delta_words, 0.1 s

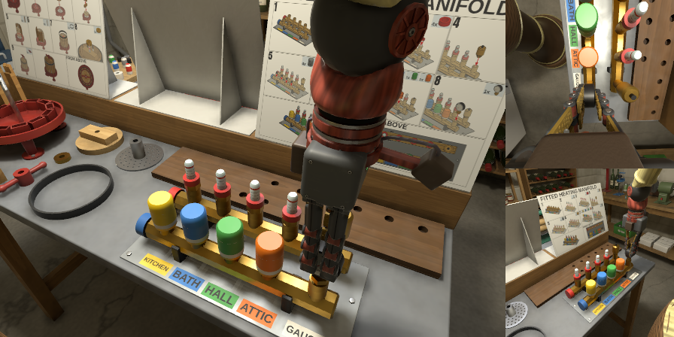R 84 336 262, 0 100 0, 46 0 89, 19. Base. Camera 1322, -1 60 80, 100 2 0

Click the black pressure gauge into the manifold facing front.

R left 1 down 8 tipaway 0 close 10
